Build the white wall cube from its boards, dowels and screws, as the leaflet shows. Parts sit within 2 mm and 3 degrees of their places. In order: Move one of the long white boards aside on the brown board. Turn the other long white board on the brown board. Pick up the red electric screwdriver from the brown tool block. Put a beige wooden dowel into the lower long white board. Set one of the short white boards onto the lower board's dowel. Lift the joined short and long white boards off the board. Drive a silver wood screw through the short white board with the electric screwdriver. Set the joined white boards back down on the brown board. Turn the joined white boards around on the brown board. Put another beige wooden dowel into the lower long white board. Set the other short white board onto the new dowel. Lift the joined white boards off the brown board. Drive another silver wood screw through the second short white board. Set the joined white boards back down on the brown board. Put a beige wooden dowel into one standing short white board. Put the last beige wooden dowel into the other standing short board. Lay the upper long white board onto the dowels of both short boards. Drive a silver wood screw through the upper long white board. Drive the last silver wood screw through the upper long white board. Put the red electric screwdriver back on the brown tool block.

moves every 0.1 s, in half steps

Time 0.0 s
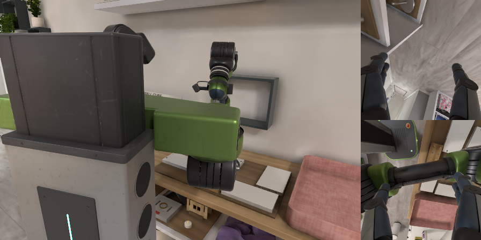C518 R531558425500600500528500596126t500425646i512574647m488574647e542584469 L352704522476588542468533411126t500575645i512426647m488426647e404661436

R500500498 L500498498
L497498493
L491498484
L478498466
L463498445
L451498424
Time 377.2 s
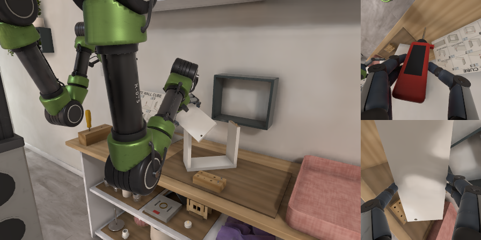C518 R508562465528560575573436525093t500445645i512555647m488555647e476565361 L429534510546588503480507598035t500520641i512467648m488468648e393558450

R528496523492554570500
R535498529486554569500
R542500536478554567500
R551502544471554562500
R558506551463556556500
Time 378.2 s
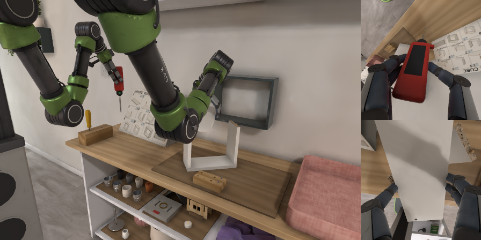C518 R528567484508598517593499463093t500445645i512555647m488555647e499550398 L429534510546588503480507598035t500520641i512467648m488468648e392558450

R555516557458560521500
R545512545471552513500
R533510530484542507500
R518504515493526503500
hold
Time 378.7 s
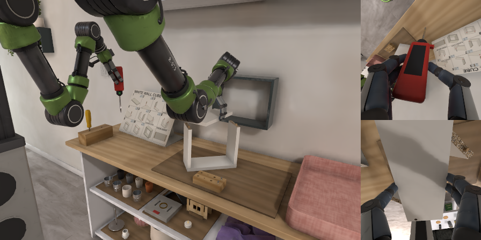C518 R536570492501600498577498437093t500445645i512555647m488555647e506539410 L429534510546588503480507598035t500520641i512467648m488468648e392558450

R502498500
hold
hold
hold
R501496494500508500500
R500496490500518500500
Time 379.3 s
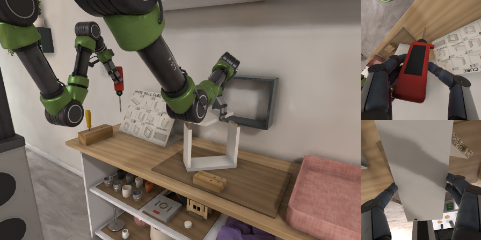C518 R536570492502600498576497435093t500445645i512555647m488555647e506539410 L429534510546588503480507598035t500520641i512467648m488468648e392558450

R501494486502536500500
R501494484502552502500
R503494482502564502500
R503494484500572502500
R502498486500572502500
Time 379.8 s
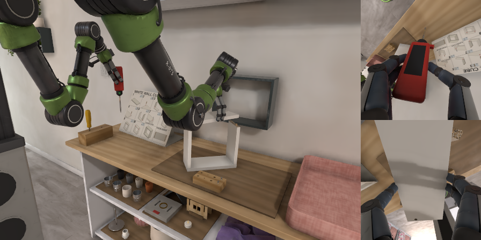C518 R537569489499600498546498411093t500445645i512555647m488555647e504543406 L429534510546588503480507598035t500520641i512467648m488468648e392558450

R500504490502566500500
R499510492502550500500
R499518494500534500500
R499516496500518500500
R499516496
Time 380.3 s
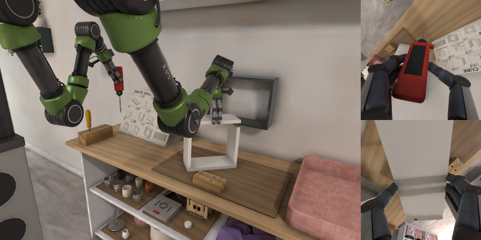C518 R537572488498600498518498402093t500445645i512555647m488555647e501547402 L429534510546588503480507598035t500520641i512467648m488468648e392558450

hold
hold
R500498498
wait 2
R499500496
R499502496500500498500
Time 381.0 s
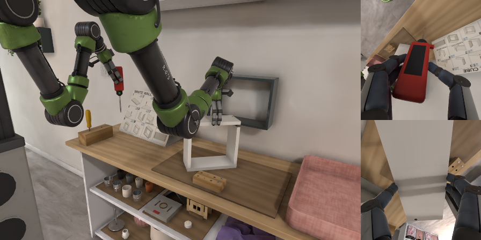C518 R537574488498600498518498402093t500445645i512555647m488555647e500548401 L429534510546588503480507598035t500520641i512467648m488468648e392558450

R499506496
R499508496
R499510496
R499510496
R498508498
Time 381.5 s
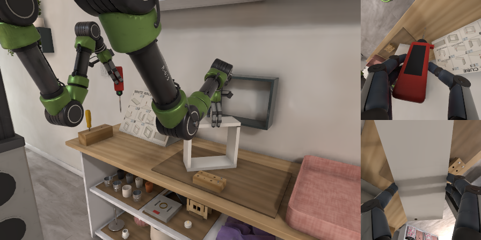C518 R537575488499600498518498402093t500445645i512555647m488555647e500548401 L429534510546588503480507598035t500520641i512467648m488468648e392558450

R500508498
R500508498
hold
hold
R500510498
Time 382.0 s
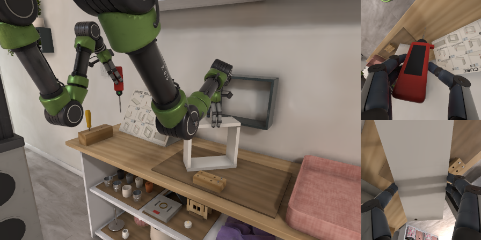C518 R537576488499600498518498402093t500445645i512555647m488555646e500548401 L429534510547588503480507598035t500520641i512467648m488468648e392558450

R500512498
R500518498
R498522498
R500524498
R501526496
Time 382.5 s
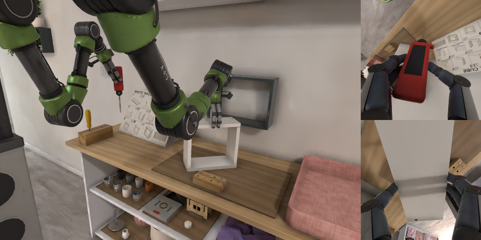C518 R537576488500600498518499402093t500446645i512556646m488556646e500548401 L429534510547588503480507598035t500520641i512467648m488468648e392558450

R501524496500500500500
hold
hold
R501518496
R501514496
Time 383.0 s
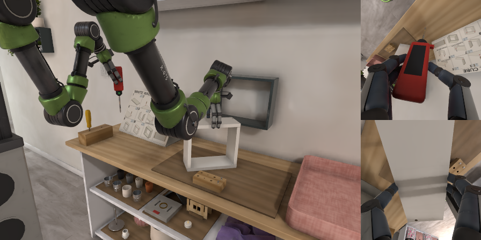C518 R537577488500600499518499402093t500446645i512556646m488556646e500548401 L429534510547588503480507598035t500520641i512467648m488468648e393558450

R501508496
R499504496
hold
hold
hold
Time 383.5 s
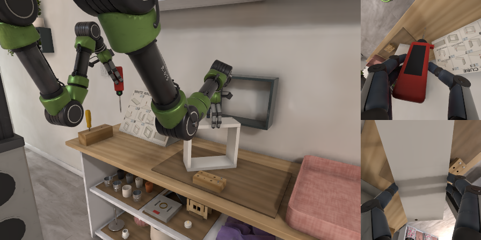C518 R537577488500600498518499402093t500446645i512556646m488556646e499549400 L429534510546588503480507598035t500520641i512467648m488468648e393558450

Rt500532497i500473499m500472499
Rt500511501i500491501m500491501
Rt500499500i500501500m500501500
Rt500498500i500502500m500502500
Rt500497500i500503500m500503500
R501504496t500497500i500503500m500503500
Rt500486500i500511500m500511500
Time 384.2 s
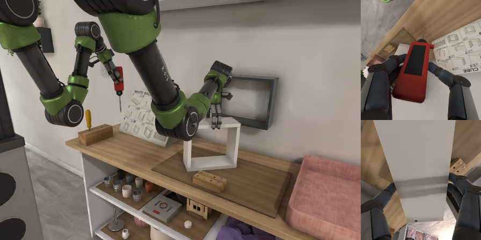C518 R537577488500600498518498402101t500442645i512560646m488560646e499549400 L429534510546588503480507598035t500520641i512467648m488468648e392558450

Rt500488500i500508500m500508500
Rt500493500
hold
R498496498i500499500m500499500
R498484498
R498470498
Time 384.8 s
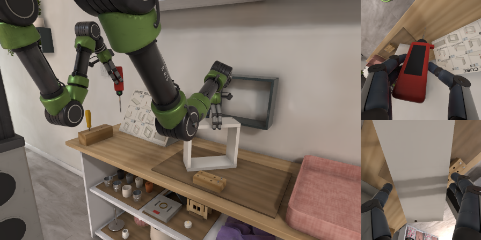C518 R537577488500600498518498402119t500431645i512567646m488567646e499549400 L429534510546588503480507598035t500520641i512467648m488468648e392558450

R500458498
R500456498
R500466498
hold
hold
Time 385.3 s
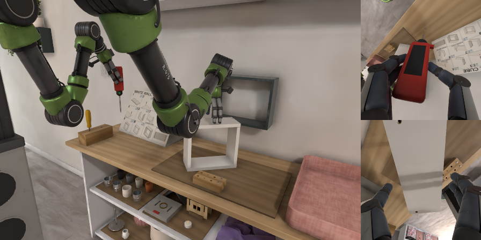C518 R537570488500600498518499402119t500431645i512567646m488567646e500547402 L429534510546588503480507598035t500520641i512467648m488468648e392558450

hold
hold
R508490487 L514498488
R521480473502502500500 L533498477
R546466449502506500500 L566498459502504500500
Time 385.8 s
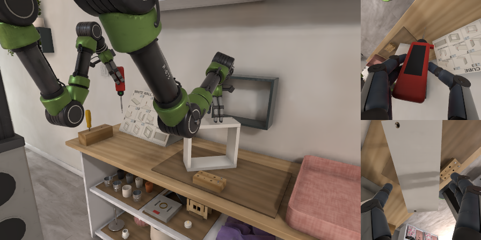C518 R538568486500600499517499402119t500431645i512567646m488567646e501547402 L432534509547588503480507598035t500520641i512467648m488468648e393558449

R568458429502510498500 L594500442502506500500
R588458408502516498500 L621504428500508502500
R600468396502522498500 L633508418500512502500
R605488389502528498500 L639512417498514502500
R606510387503532496500 L639516415498518502500
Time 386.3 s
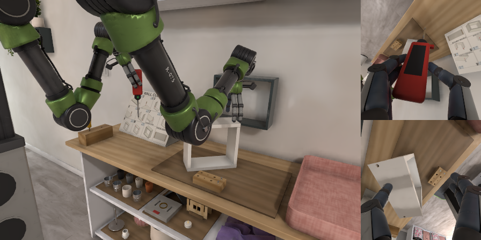C518 R557563468501600501504501400119t500431645i512567646m488567646e507549394 L456536495545589500487506599035t500520641i512467648m488468648e402559443

R599530392503536496500 L639520417498520502500
R591542402503536494500 L636524419500522502500
R571544423503530496500 L636530419500524502500
R550536446503522496500 L636534421500526500500
R526524468 L636538421498528500500
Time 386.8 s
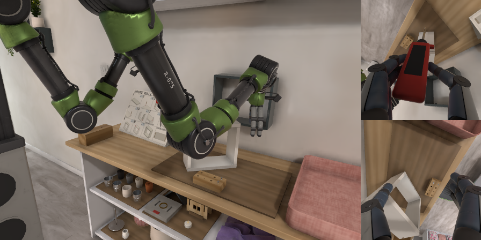C518 R573570452503600503483503401119t500431645i512567646m488567646e508553384 L484542478543590493503507600035t500520641i512467648m488468648e412557436

R511510484500506498500 L634542422498528500500
L632546422498530500500
L631548424498532500500
R496498499 L631552424496534497500
L629556426496536497500
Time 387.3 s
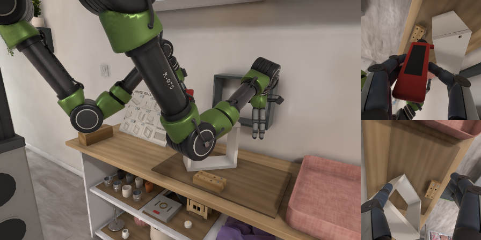C518 R574571450503600503482503402119t500431645i512567646m488567646e508554383 L511553463539590482524508597035t500520641i512467648m488468648e421555431

L629560426496536497500
L627562427497538495500
L622566430495538495500
L615568435495536493500
L595568446495530495500
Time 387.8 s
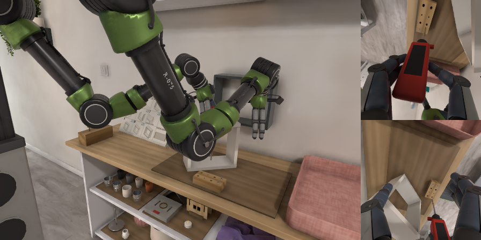C518 R574571450503600503482503402119t500431645i512567646m488567646e508554383 L536566448534589471548510587035t500520641i512467648m488468648e431550429

L573564458497524495500
L543552477
L518538489
L504520499
hold
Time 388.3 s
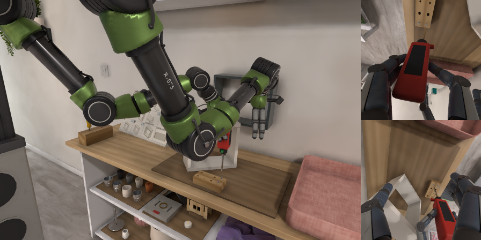C518 R573571450503600503482503402119t500431645i512567646m488567646e508554383 L544576444533588467555511583035t500520641i512467648m488468648e434547428

hold
hold
hold
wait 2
R496496499 L493494503
hold
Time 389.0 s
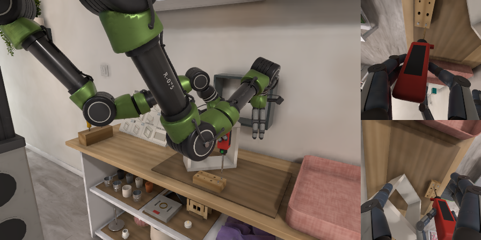C518 R573571450503600503482503402119t500431645i512567646m488567646e508554383 L544576444533588467555511583035t500520641i512467648m488468648e434548428

hold
hold
R496498499
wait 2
L496500497
L496506497
L496514497498502498500
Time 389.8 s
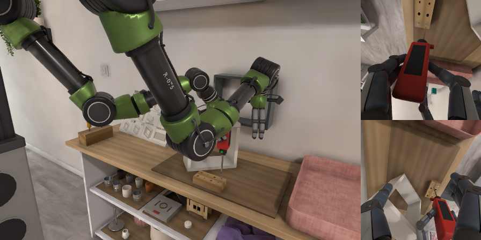C518 R573571450503600503482503402119t500431645i512567646m488567646e508554383 L544577444533588467555511583035t500520641i512467648m488468648e434548428

L496518497
L496516497
L496510497
L498504500
hold
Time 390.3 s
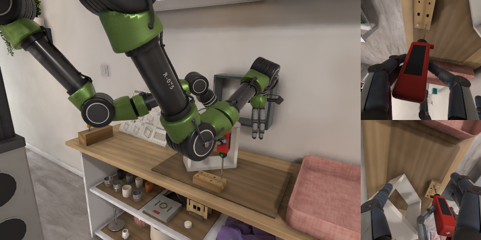C518 R573571450503600503482503402119t500431645i512567646m488567646e508554383 L544580444534588466556511582035t500520641i512467648m488468648e433549428

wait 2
L496498499
L494500499502498500500
L494504499
L494506499
L496508499
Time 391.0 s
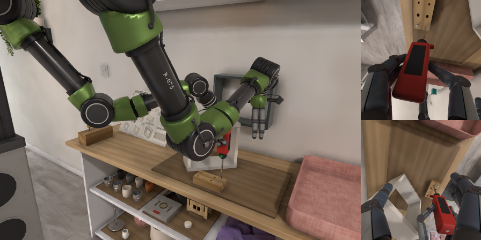C518 R573571450503600503482503402119t500431645i512567646m488567646e508554383 L544581444534588467555510583035t500519641i512467648m488468648e433549428

L496506499
hold
hold
hold
hold
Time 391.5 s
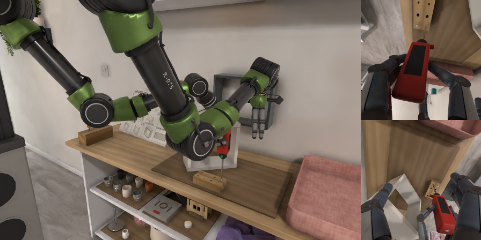C518 R573571450503600503482503402119t500431645i512567646m488567646e508554383 L544581444534588467555510583034t500519641i512467648m488468648e433549428

L496498499
L496490499
R496496499 L496476499
L496462499
L498450500
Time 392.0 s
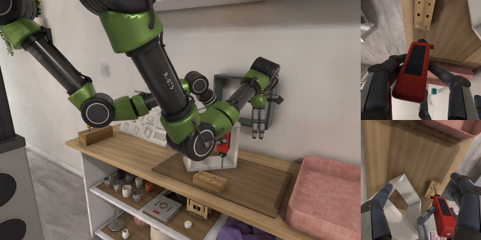C518 R573571451503600503482503402119t500431645i512567646m488567646e508554383 L543578444534588467555510583035t500519641i512467648m488468648e433549428

L498444500
L501442506
L504440511
L507448518
L507462518
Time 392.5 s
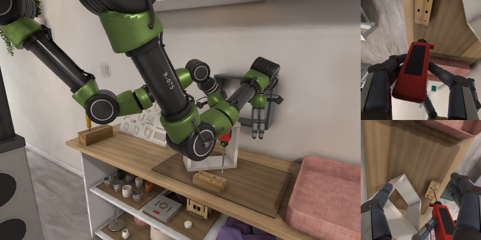C518 R573571450503600503482503402119t500431645i512567646m488567646e508554383 L545568446534588467555510583035t500519641i512467648m488468648e436546429

L505476515
hold
hold
hold
hold
L491482504
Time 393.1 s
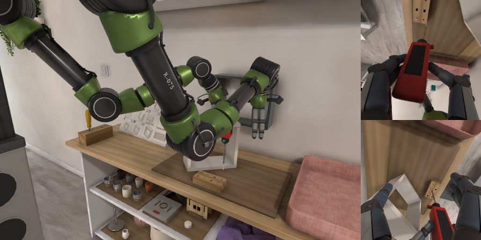C518 R573571450503600503482503402119t500431645i512567646m488567646e508554383 L545566447534588467555510583035t500519641i512467648m488468648e438545430

L486464510
L475434524
R495498503 L467406535
R489496514500496500500 L459384548
R480494533498492500500 L451372556
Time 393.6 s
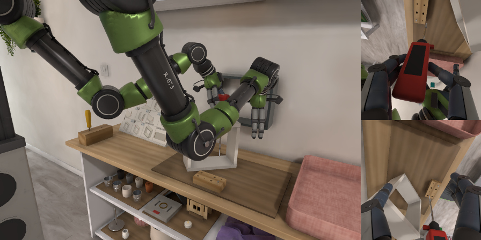C518 R573571452503600503483503402119t500431645i512567646m488567646e508554383 L541551453534588467555510583035t500519641i512467648m488468648e439543433

R462490566498484500500 L444368561
R446488596498476502500 L439370568
R433484622498468502500 L434376574
R425482635498464502500 L429384581
R423482636497464504500 L421398589
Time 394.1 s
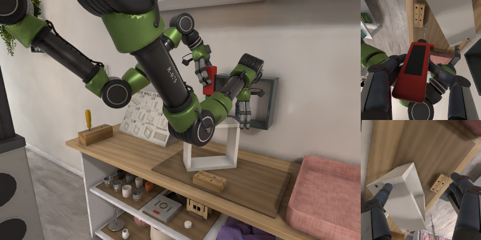C518 R562569472502600501501501400119t500431645i512567646m488567646e509549393 L529527467534588467555510583035t500519641i512467648m488468648e443536443

R426484629495464503500 L416416597
R441486605495470503500 L411442602
R456488577498478502500 L411470602
R472492544 L421500587500502502500
R484494520 L437520568
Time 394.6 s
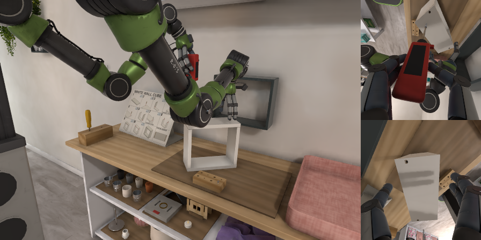C518 R552567490500600498518498402119t500431645i512567646m488567646e509541406 L513520487534588467555510583035t500519641i512467648m488468648e439533456

L460526542
L478524520
hold
hold
hold
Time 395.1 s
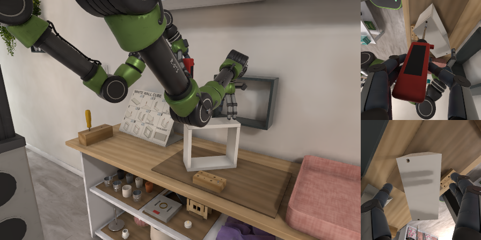C518 R552567490500600499518499402119t500431645i512567646m488567646e509540407 L509524491533588466555511583035t500519641i512467648m488468648e435535458

hold
hold
hold
hold
L497498495
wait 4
R496510497500498500500 L498496500
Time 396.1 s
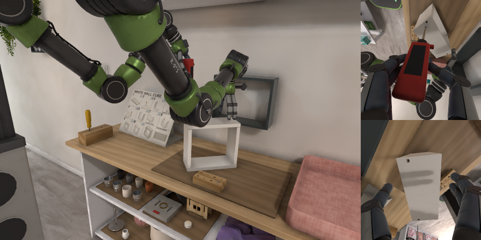C518 R552567490500600499518499402119t500431645i512567646m488567646e509540407 L509524491533588467555511583035t500519641i512467648m488468648e435536458

R496524499
R496540499502498500500
R496546499
R494542497
R496534497
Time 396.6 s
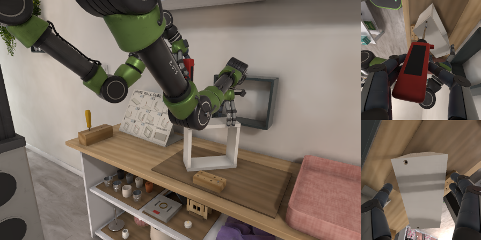C518 R552575490500600499519499402119t500431645i512567646m488567646e508542405 L509524491533588467555511583035t500519641i512467648m488468648e435536458

hold
hold
hold
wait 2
Rt500506500i500494500m500494500
hold
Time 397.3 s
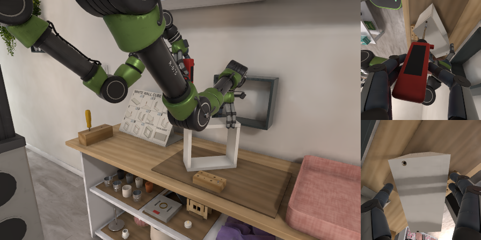C518 R552577491500600500519500402112t500434645i512564646m488564646e507543404 L509524491533588467555511583035t500519641i512467648m488468648e435536458

Rt500506500i500494500m500494500
Rt500506500i500494500m500494500
Rt500506500i500494500m500494500
Rt500506500i500494500m500494500
Rt500506500i500499500m500499500
Rt500502501i500498501m500498501
Rt500517501i500486501m500486501
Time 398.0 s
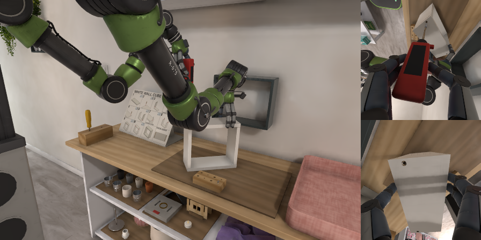C518 R552577491500600500519499402096t500444645i512557646m488557646e507543404 L509524491533588467555511583035t500519641i512467648m488468648e435536458

Rt500532498i500473500m500473500
Rt500543494i500464498m500465498
Rm500465498
R496498497t500542493i500464497m500464497
L496496497
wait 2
L496500497
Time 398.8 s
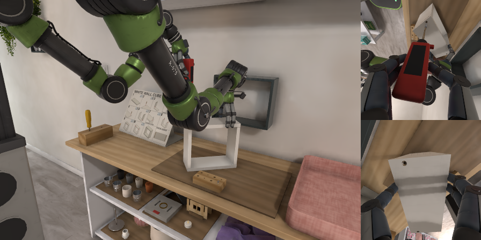C518 R552577491500600499519499402093t500446645i512556646m488556646e507543404 L509524491533588467555511583035t500519641i512467648m488468648e435536458

L496506497
L497512495
L497516495498498500500
L497516495
L497514495
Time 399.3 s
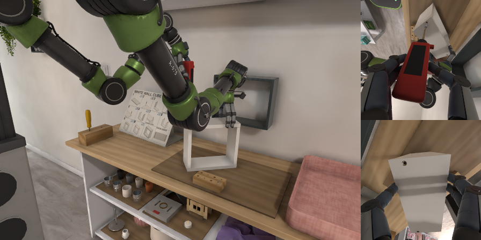C518 R552577491500600499519499402093t500446645i512556646m488556646e507543404 L509527490533588466555511583035t500519641i512467648m488468648e434537457

L496512497500500500500
L496510497
L496510497
L496510497
L496510499
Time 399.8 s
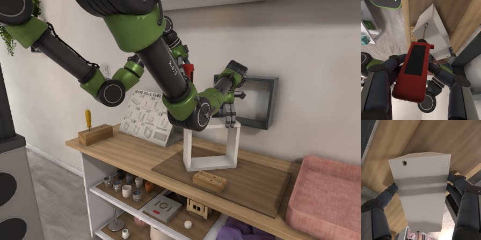C518 R552577491500600499519499402093t500446645i512556646m488556646e507543404 L509530490533588466555511583035t500519641i512467648m488468648e432539456

L496510499t500469484
L496510499
L496510497
L496508497
L496506497
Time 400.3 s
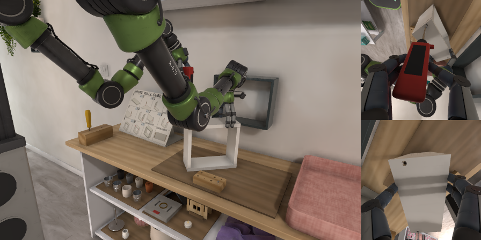C518 R552577491500600499519499402093t500446645i512556646m488556646e507543404 L509532490533588466555511583035t500520641i512467648m488468648e431540455

hold
L496504499
hold
L496504499
L498504498
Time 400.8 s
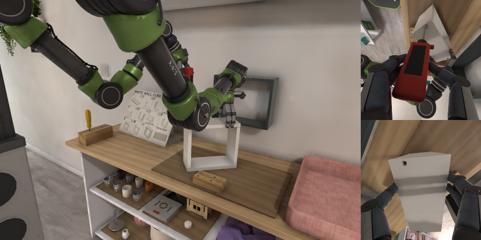C518 R552577490500600499519499402093t500446645i512556646m488556646e507543404 L509533490534588466555511583035t500520641i512467648m488468648e431541455

hold
L498506498
hold
hold
hold
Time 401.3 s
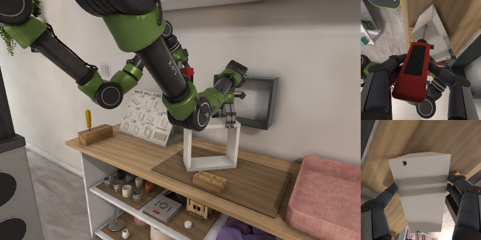C518 R552577490500600499519499402093t500446645i512556646m488556646e507543404 L509533490534588466555511583035t500520641i512467648m488468648e431541455

hold
hold
hold
hold
hold
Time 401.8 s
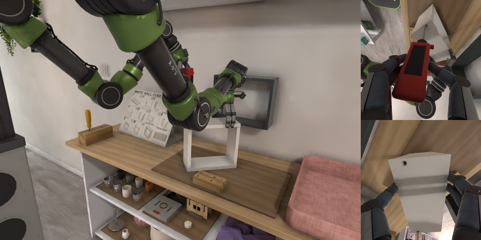C518 R552577490500600499519499402093t500446645i512556646m488556646e507543404 L509533490534588466555511583035t500520641i512467648m488468648e431541455

hold
hold
hold
L496504497
hold
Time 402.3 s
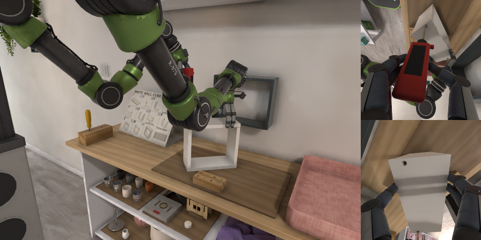C518 R552577490500600499519499402093t500446645i512556646m488556646e507543404 L509533490534588466555511583035t500520641i512467648m488468648e431541455

hold
hold
hold
hold
L496506497
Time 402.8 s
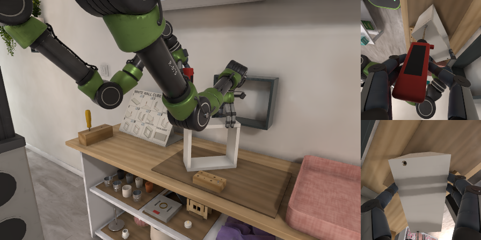C518 R552577490500600499519499402093t500446645i512556646m488556646e507543404 L509533490534588466555511583035t500520641i512467648m488468648e431541455

hold
hold
hold
hold
hold
